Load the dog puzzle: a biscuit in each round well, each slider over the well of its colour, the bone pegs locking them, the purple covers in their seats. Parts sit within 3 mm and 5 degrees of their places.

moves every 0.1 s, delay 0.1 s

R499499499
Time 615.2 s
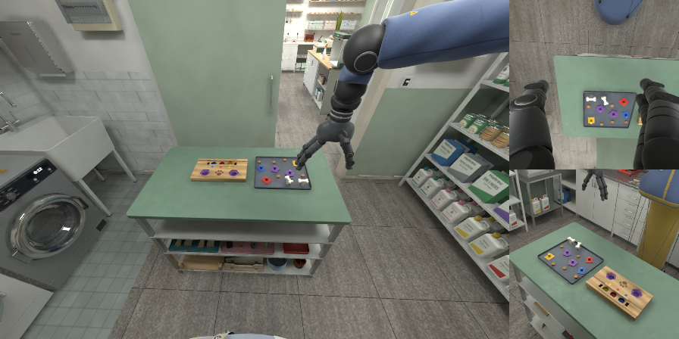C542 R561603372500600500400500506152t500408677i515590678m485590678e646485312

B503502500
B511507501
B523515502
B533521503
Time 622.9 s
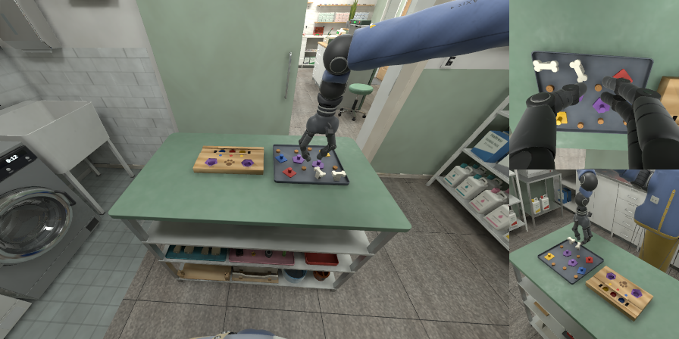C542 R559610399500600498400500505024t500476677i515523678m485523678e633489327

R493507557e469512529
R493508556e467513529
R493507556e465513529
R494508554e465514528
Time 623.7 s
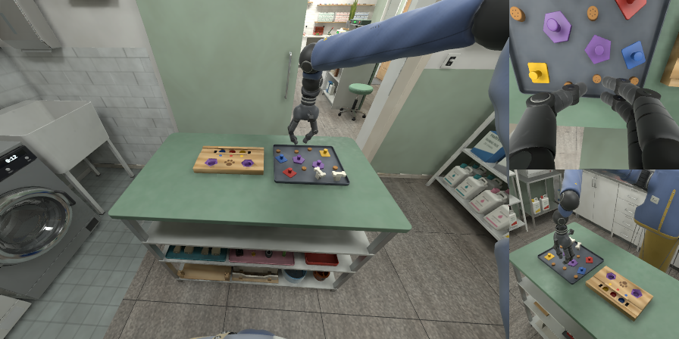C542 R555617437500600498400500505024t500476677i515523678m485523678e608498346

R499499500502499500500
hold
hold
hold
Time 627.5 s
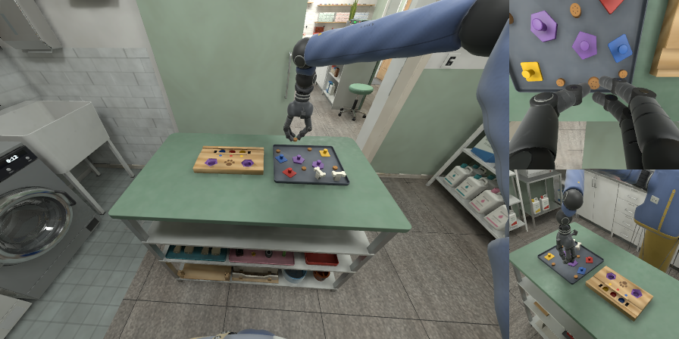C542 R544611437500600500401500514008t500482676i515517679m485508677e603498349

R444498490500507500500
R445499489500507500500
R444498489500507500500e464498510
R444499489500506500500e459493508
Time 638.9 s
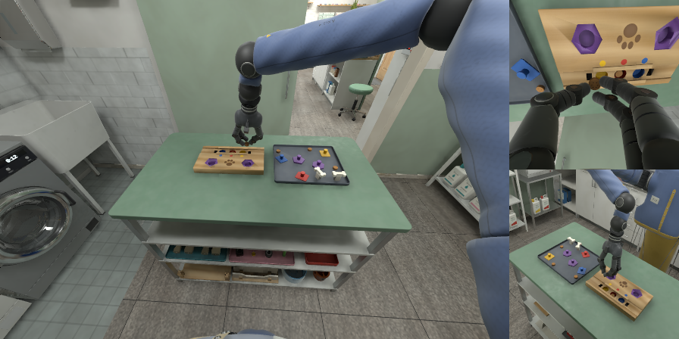C542 R485610424494595531402488518008t500482676i515518678m485508676e581498356

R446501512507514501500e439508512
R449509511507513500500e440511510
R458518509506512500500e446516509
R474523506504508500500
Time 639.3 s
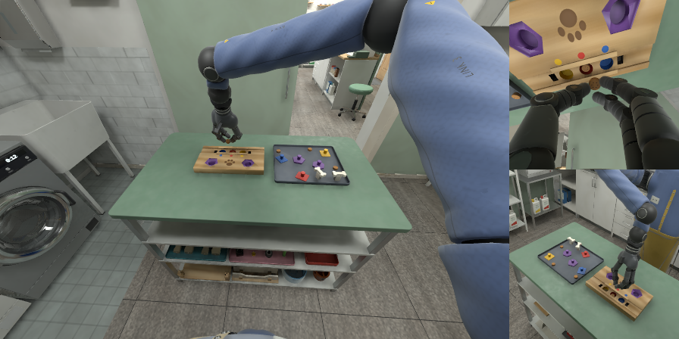C542 R464613430500592539408485536008t500482676i515518678m485508676e557502360

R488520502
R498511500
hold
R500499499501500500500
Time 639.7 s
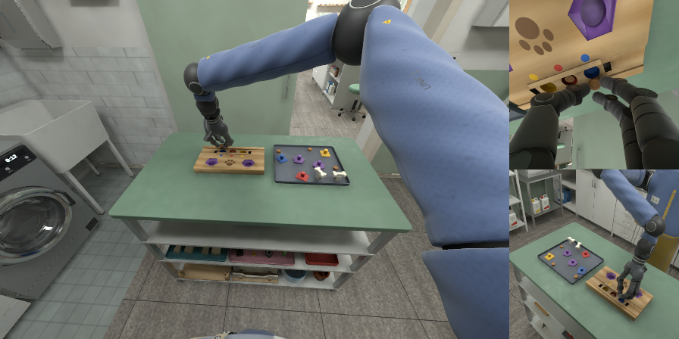C542 R459620431502591542410484540008t500482676i515518678m485508676e553506361

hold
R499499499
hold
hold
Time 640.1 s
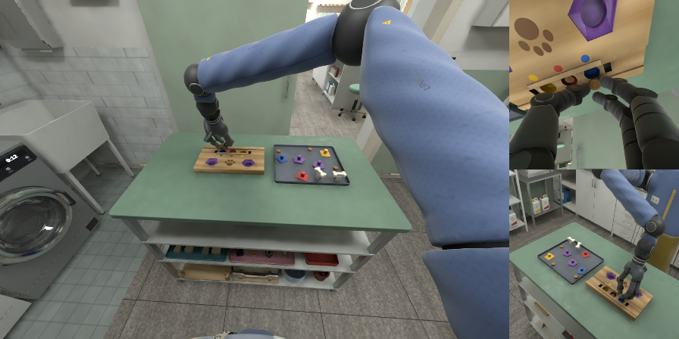C542 R459620431502591542410484540008t500482676i515518678m485508676e553506361

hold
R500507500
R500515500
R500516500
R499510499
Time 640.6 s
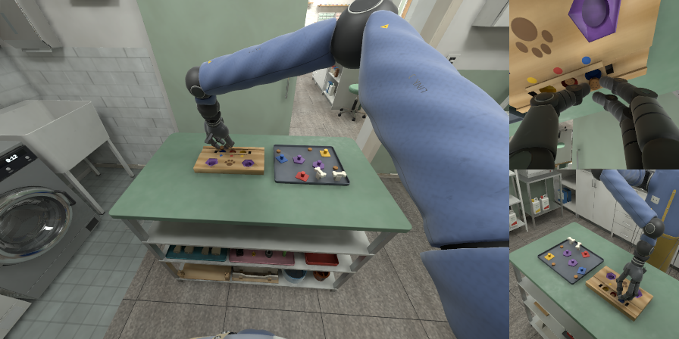C542 R459624432502591542410484540008t500482676i515518678m485508676e553509363

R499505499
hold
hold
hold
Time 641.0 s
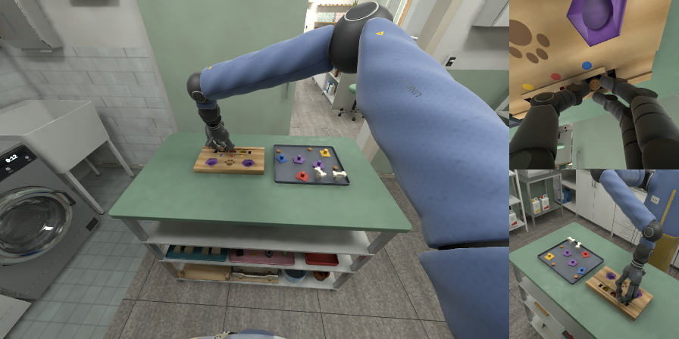C542 R459626432502591542410484540008t500483676i515518678m485508676e553510363

hold
Rt500501500i500497499
Rt500499500i500499500
Rt500498500i500502500m500502500
Rt500497500i500503500m500503500
Rt500496500i500503500m500504500
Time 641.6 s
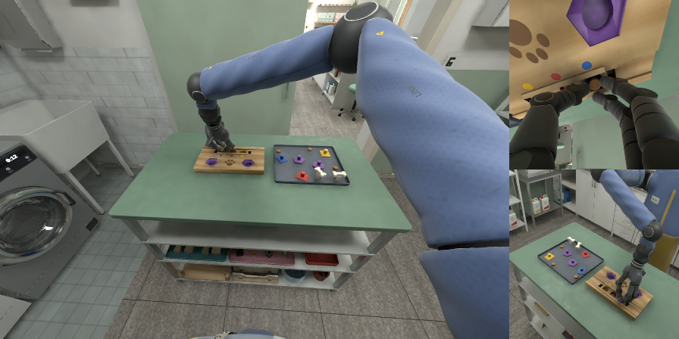C542 R459626432502591542410484540010t500482676i515520678m485508676e553510363

hold
Ri500500499
Rt500497501i500499500
Rt500497501
hold
R500496499t500497501
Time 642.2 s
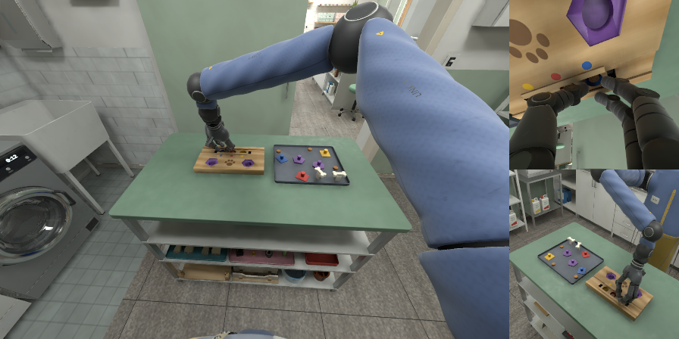C542 R459626432502591542410484540014t500479676i515521678m485512676e553510363

R500491499t500496501
R502480498499498500500t500499501m500503501e505489496
R506466497498494500500t500501500m500507501e514480493
R518461495497490500500t500502500m500508501e531479492
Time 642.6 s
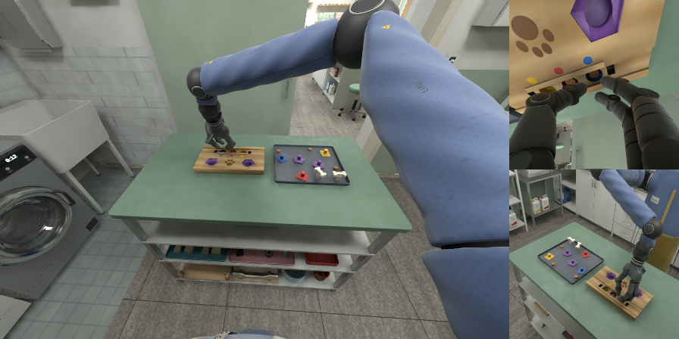C542 R461618431501591541408484537018t500477677i515521678m485514677e556505361

R535469493496487500500m500506501e549482491
R549482491495485500500
R555492490495483499500
R555498489495483499500e562499488
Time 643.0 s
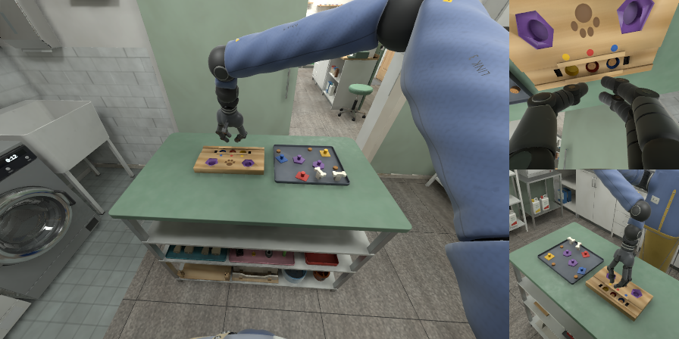C542 R478610428493593535403486518020t500478676i515521678m485520678e579499357

R554499489495484499500e557499486
R555498488494484498500e554500484
R555499488494484498500e551502484
R555499489495484497500e548501482
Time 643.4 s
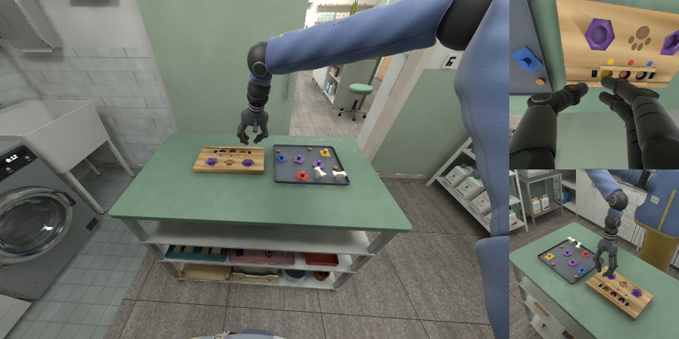C542 R501610423488596526401489495020t500478676i515521678m485520678e602498350

R555498490495484497500e543500481
R555499489495484497500e539500481
R554499489495484497500e537499480
R554499489496484496500e532498481
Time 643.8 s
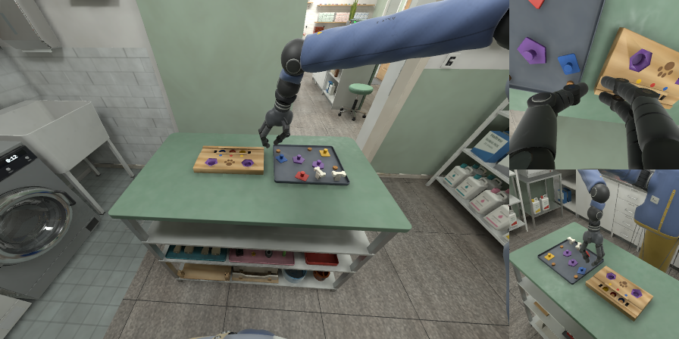C542 R524610419486598517404491473020t500478676i515521678m485520678e620497341

R553498489496484496500e529498481
R554498489496485496500e526497481
R554499489497485495500e523496481
R555499489497484495500e521495481
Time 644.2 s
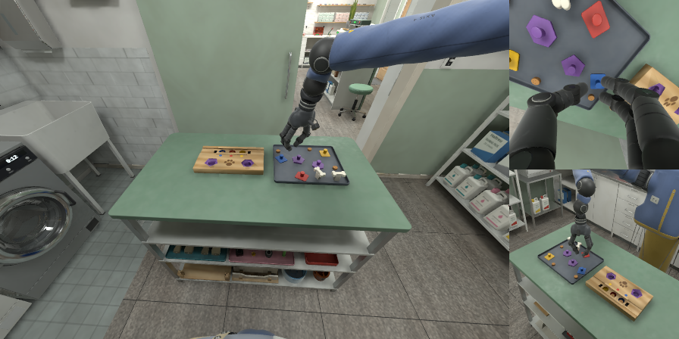C542 R547610414488599510412494452020t500478676i515521678m485520678e631495332

R554499488497484495500e519495482
R554498489497484495500e518495483
R554498489497484494500e516495484
R553500489498484494500e519505486
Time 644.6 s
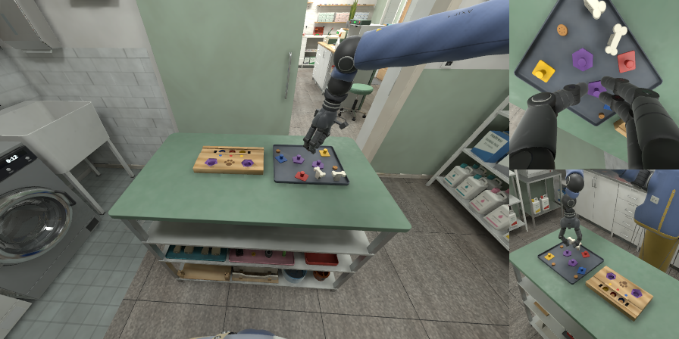C542 R570610410493600503426497433020t500478676i515521678m485520678e640492323

R552505489498484494500e522513487
R545517490498486495500
R531531493499489496500
R517537496499493497500
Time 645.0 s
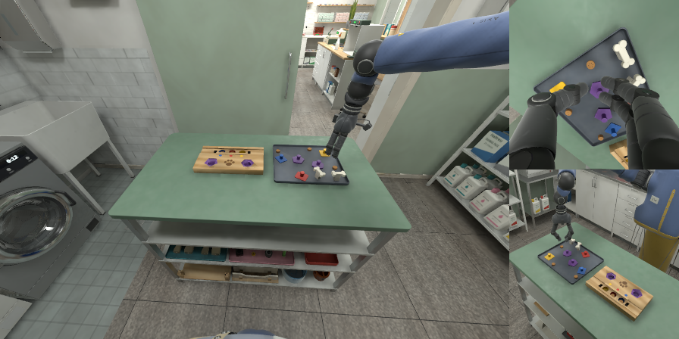C542 R588617406498600500440499420020t500478676i515521678m485520678e648498319

R506530498500497498500
R500518499
hold
hold
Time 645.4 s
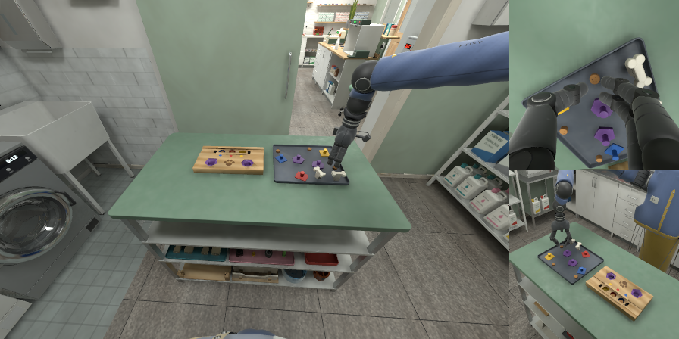C542 R590627405500600500443500418020t500478676i515521678m485520678e648502321

R499498499
hold
hold
hold
hold
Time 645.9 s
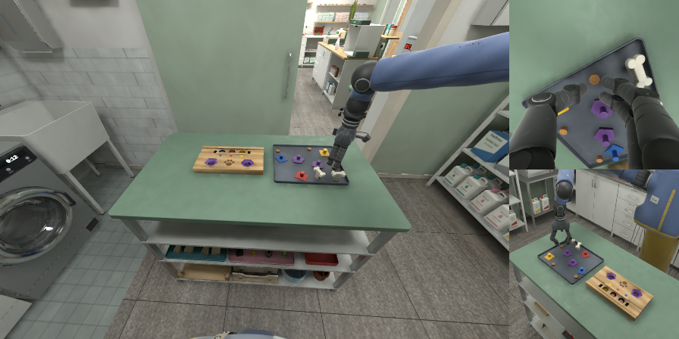C542 R590626406500600500443500418020t500478676i515521678m485520678e649502321

R500506499t500498500i500502500m500503500e502512504
R500513499e506523506
R500516499m500502500e506521505
R500510500e502514505
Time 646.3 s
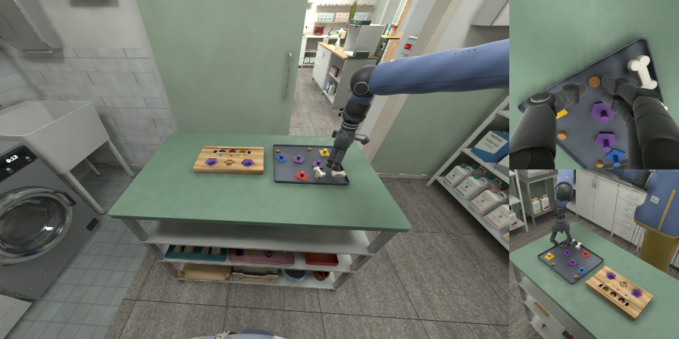C542 R591631406500600500443500418023t500476676i515522678m485522678e650508322

R499504499e500507503
hold
hold
hold
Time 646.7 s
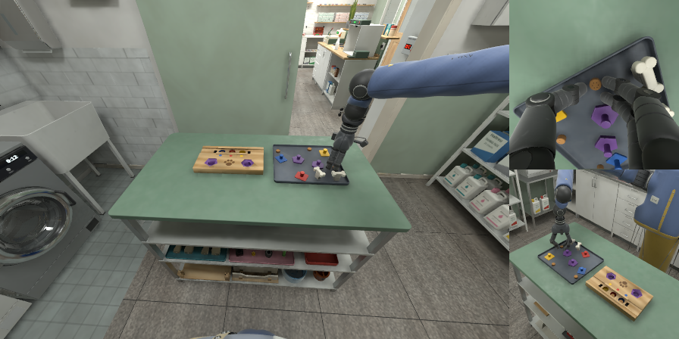C542 R591632406500600500443500418023t500476676i515522678m485522678e650509323

hold
Rt500505500i500495500m500495500
hold
Rm500495500
Rt500505500i500495500m500495500
Rt500500501i500499500m500495500
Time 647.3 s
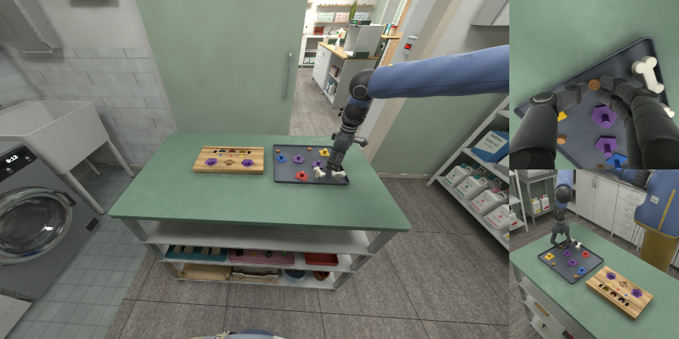C542 R591632406500600500443500418014t500481677i515518678m485517678e650508323

Rt500499500m500495500
Rm500495500
Rm500495500
Rm500495500
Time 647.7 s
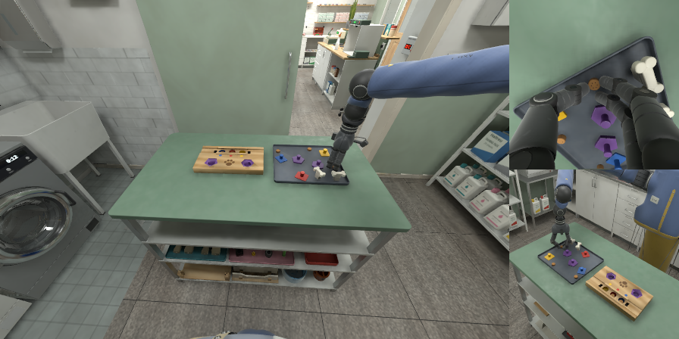C542 R591632406500600500443500418011t500480676i515518678m485511678e650508323

Rt500501500i500499500m500499500
Rt500504499i500497499m500499499
Rt500505499i500496499m500499499
Rm500498499
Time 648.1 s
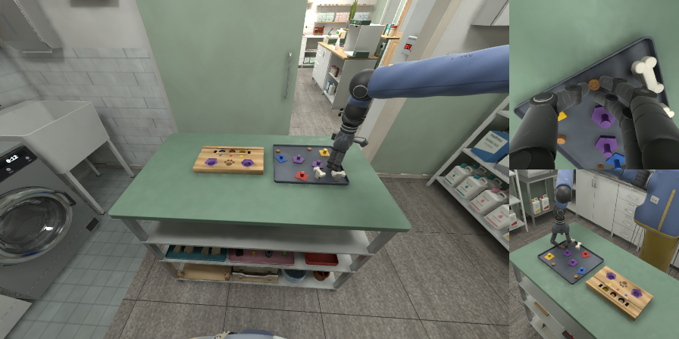C542 R591632406500600500443500418009t500481676i515518678m485508677e650509323

Ri500495499
Rt500504499
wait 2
R498491499
R498480499500501500500
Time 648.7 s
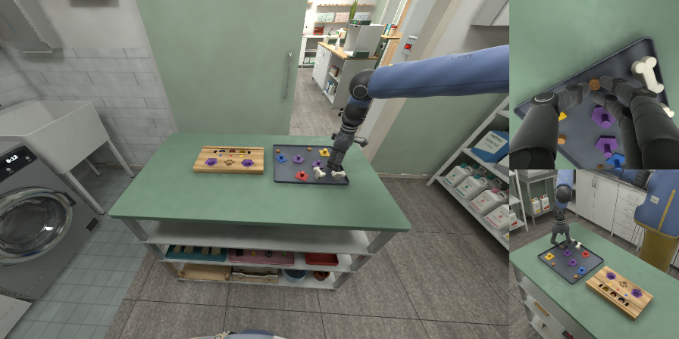C542 R591632406500600500443500418008t500482676i515518678m485507677e650508322

R498464499501506502500
R495454500501512503500i500493498m500499500
R483454502501516505500e500487493
R468462506502517505500
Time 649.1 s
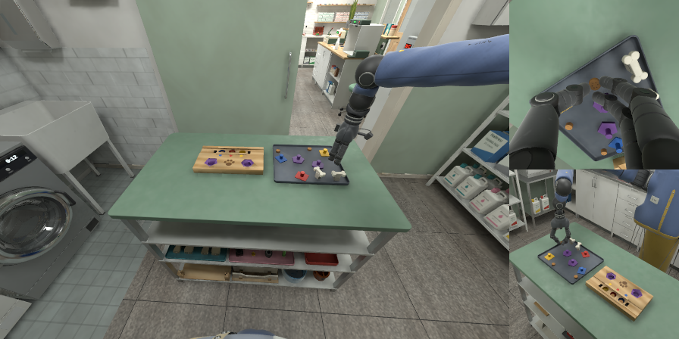C542 R589617406497600502434499425007t500482676i515518678m485507677e652503318

R455478509502518505500
R449491511502518505500
R446498511503518505500e484507520
R446499511503518505500e483505519
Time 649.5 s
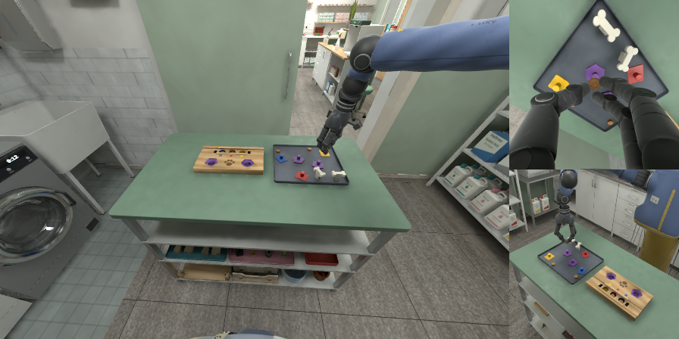C542 R571610410491599506417496445007t500482677i515517678m485506677e646503324

R445497510504517505500e481505520
R446499510504518505500e480508521
R446498510505518504500e479507521
R445499510505518504500e475507523
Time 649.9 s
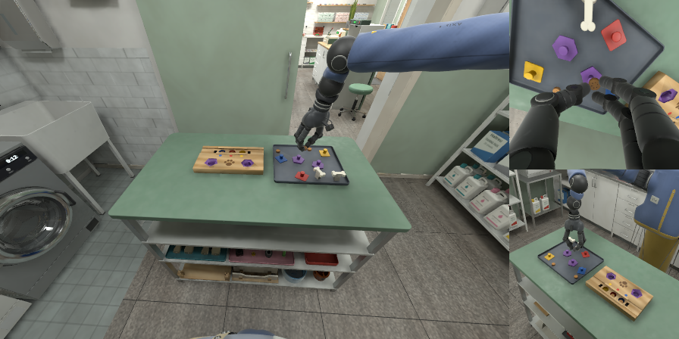C542 R549610415488598514406493468007t500482677i515517678m485506677e637504333

R445499510505517504500e472506523
R445499510505518504500e468505524
R446499510505518503500e465504524
R446498510506518503500e460502524
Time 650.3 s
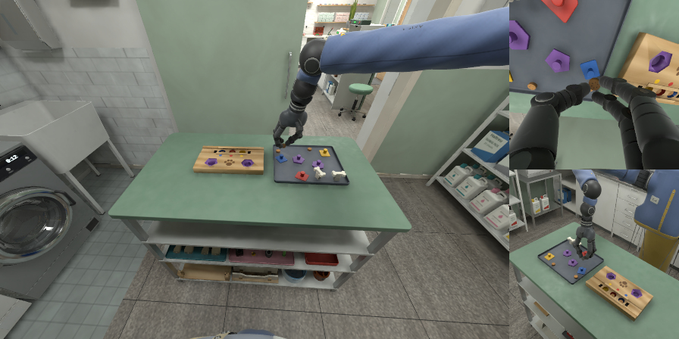C542 R527610420488596524401490492007t500482677i515517678m485506677e622504343

R445499510506518502500e456502524
R445499510506518502500e450501524
R444500510506518501500e445502524
R446501510506517501500e442503522
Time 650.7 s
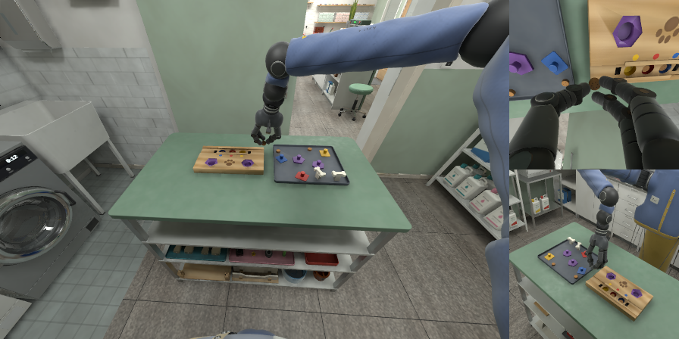C542 R505610425493594534402487518007t500482677i515517678m485506677e601504353

R451510509506517500500e443507520
R458518507506516500500e447512518
R474522504504510500500e464516514
R488519502502504500500e485514508
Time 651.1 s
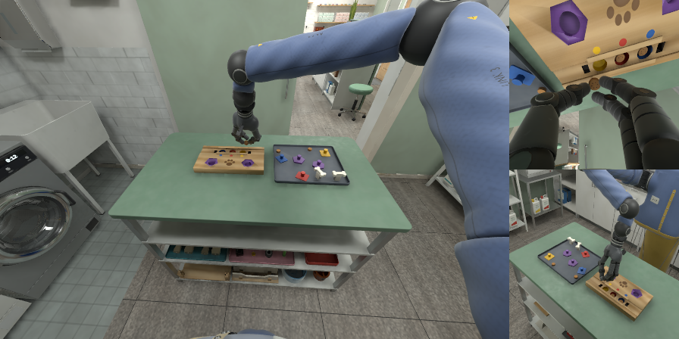C542 R486615429502591541409484538007t500482677i515517678m485506677e581507360

R498511500
hold
hold
hold
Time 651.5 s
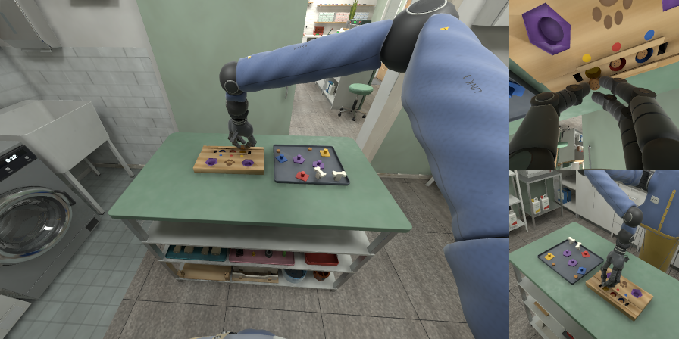C542 R485620430502591542410484540007t500482677i515517678m485506677e579509360

hold
hold
hold
hold
R499507499
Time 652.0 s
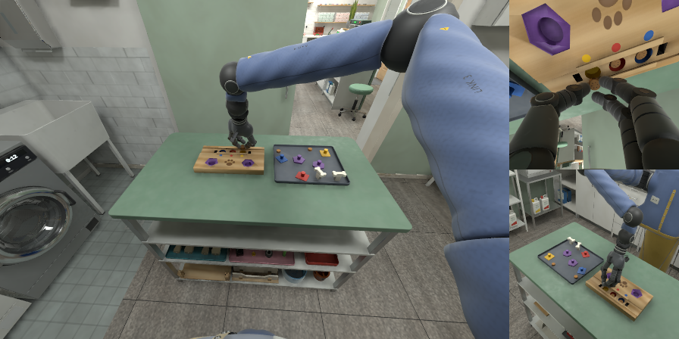C542 R485620430502591542410484540007t500482677i515517678m485506677e580509360

R498515500
R498516500
R499510500
R500504499
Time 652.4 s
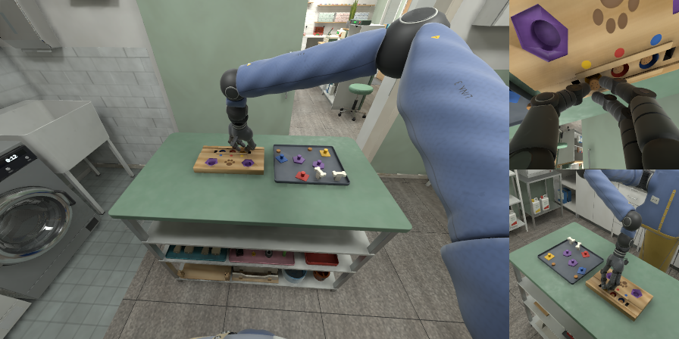C542 R485625430502591542410484540007t500482677i515517678m485506677e579513362

hold
hold
Rt500503499i500495498
Rt500501500i500498500
Rt500499500i500501500m500501500
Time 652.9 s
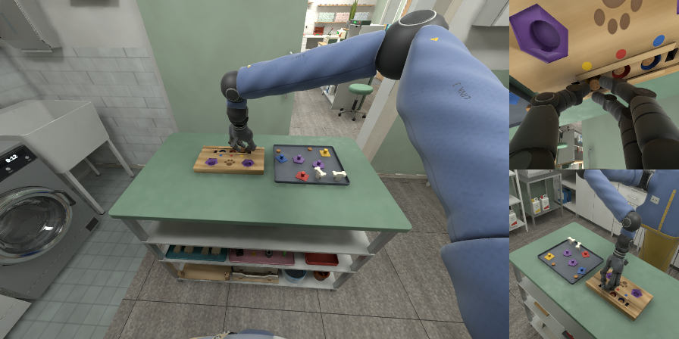C542 R485626430502591542410484540007t500482676i515518678m485506677e579513362

Rt500498500i500502500m500503500
Rt500496500i500503500m500504500
Rt500495500i500504500m500505500
Rt500494501m500511501
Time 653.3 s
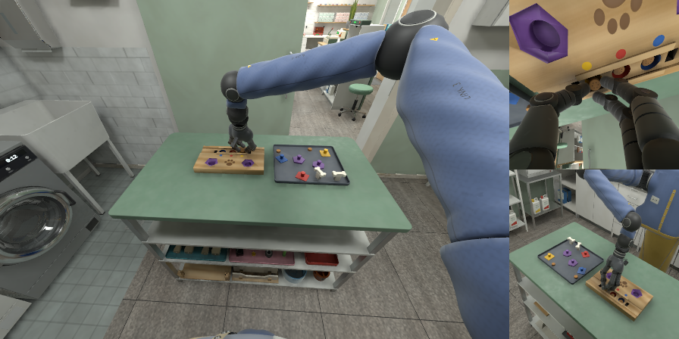C542 R485626430502591542410484540011t500481676i515520679m485509677e579513362

Rt500494501i500501499m500510501
Rt500494501i500499499
Rt500494501
R499499499t500494501i500499500m500502500
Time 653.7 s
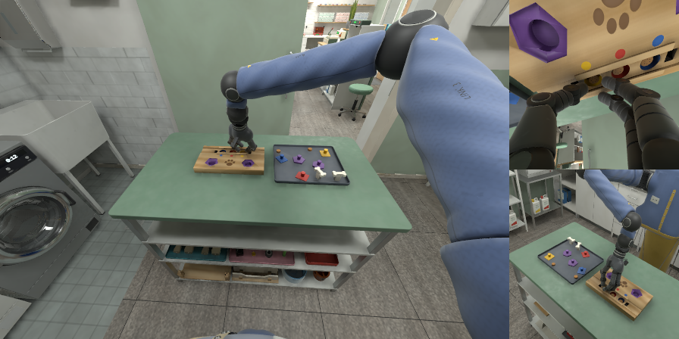C542 R485626430502591542410484540021t500477676i515522678m485519678e579513362

R499494499
R500487500500499500500
R503475500499490500500t500501500e516488493
R508466500498480500500t500505500e530483488
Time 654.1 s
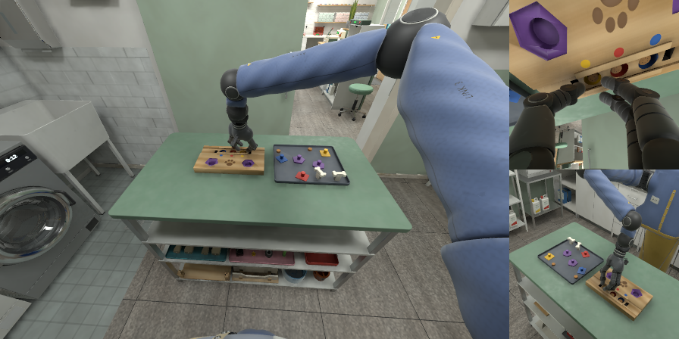C542 R485623430502591542409484538026t500472677i515521678m485521678e582510360

R519465501496471500500e545485484
R529473503495465499500
R536483506495462498500t500502500
R539492506495462498500t500501500
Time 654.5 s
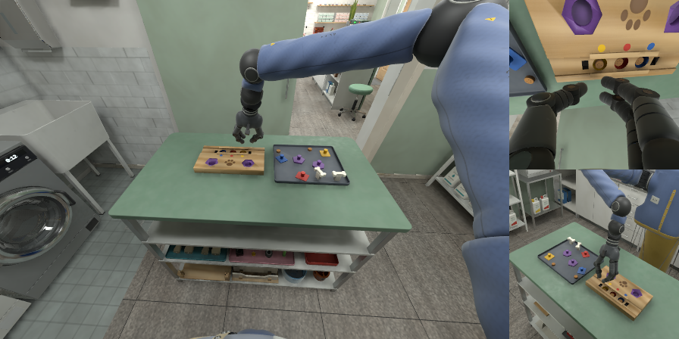C542 R494611431487593534401487498021t500477677i515521678m485521678e601505354

R540497506495462497500e534499486
R540498505496462496500
R540497505497462496500
R540499504497462495500
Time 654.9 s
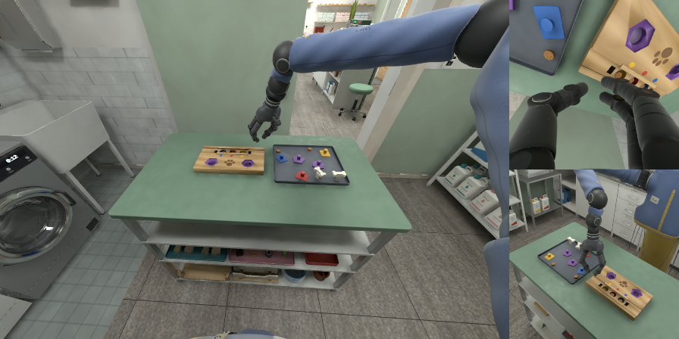C542 R510610433477596517416489447020t500478677i515521678m485521678e612503348

R540499505498462494500e495487497
R539498505499463494500e487482498
R539498505500463494500
R538498504500462494500
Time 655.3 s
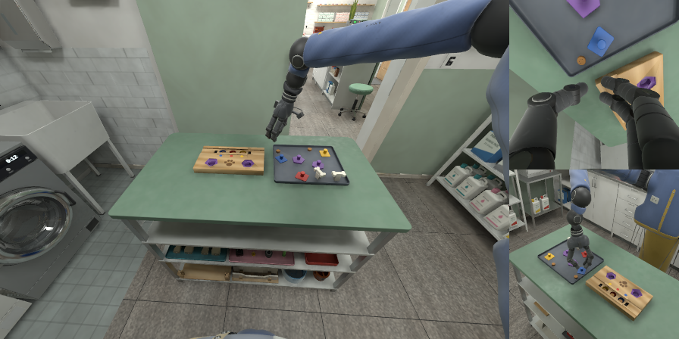C542 R527610435478598502455492411020t500478677i515521678m485521678e609497346

R539498504501462493500
R539498504502462493500
R539499504503462494500e486491501
R538498504503463495500e498504503
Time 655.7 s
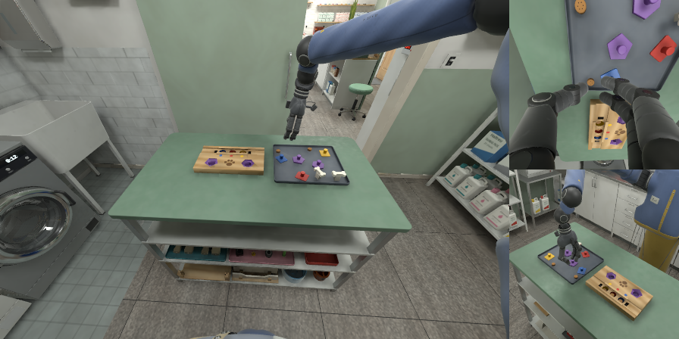C542 R544610437487599494507495400020t500478677i515521678m485521678e603489345

R539499504504463495500e508513504
R539501503505462495500e514516503
R537506502505462496500e519518501
R534513502505464496500e518515499
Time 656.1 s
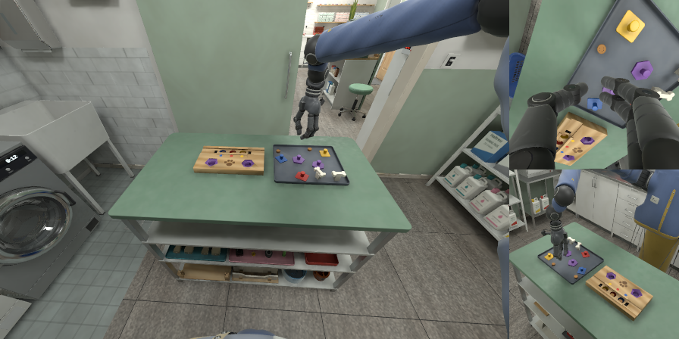C542 R561611439496600495557499418020t500478677i515521678m485521678e610494344

R525524501504470497500e517522502
R515532500503478498500e515526505
R507532500502488499500e510526507
R502524500e507522506
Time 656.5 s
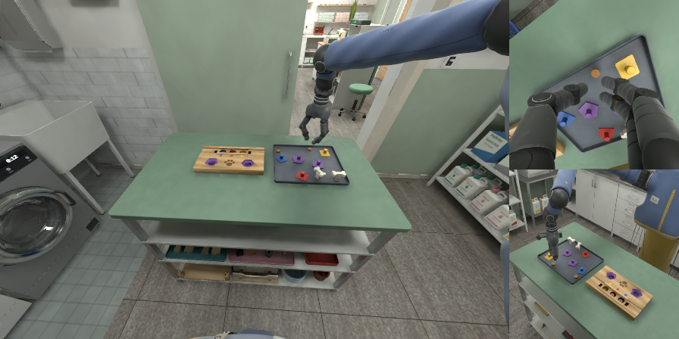C542 R571622440500600499584500446020t500478677i515521678m485521678e616502345

R499512499e504517505
hold
hold
R499498498
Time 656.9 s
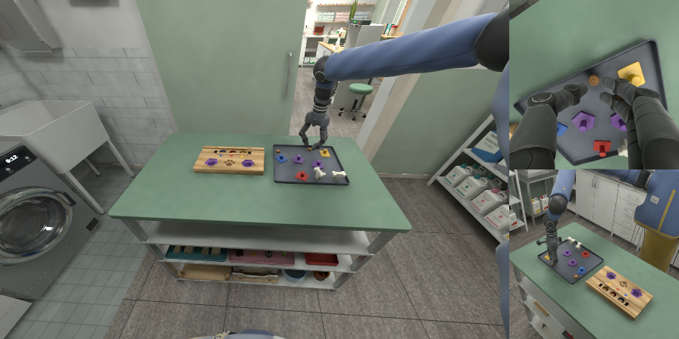C542 R571627440500600500585500447020t500478677i515521678m485521678e618506346

hold
hold
hold
R498506499t500498500i500502500m500502500
